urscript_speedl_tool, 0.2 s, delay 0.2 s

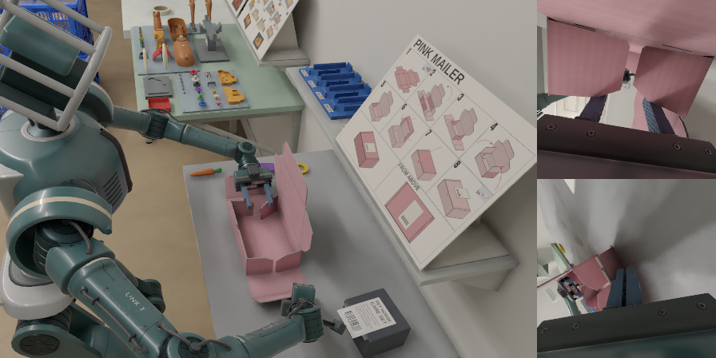R 128 948 678, 0 68 73, -9 73 -68, 2. L 31 906 982, 25 14 -96, 97 -2 25, 53. Base. Camera 981, 4 64 77, 100 -6 0

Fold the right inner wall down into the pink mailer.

speedl(in_tool([-0.038, -0.104, 0.042, 0.19, 0.09, -0.22]), a=5) # right
rq_move(157) # right
speedl(in_tool([0.000, 0.000, 0.000, 0.00, 0.00, 0.00]), a=5) # left
rq_move(129) # left
set_base([0.000, 0.000, 0.00])
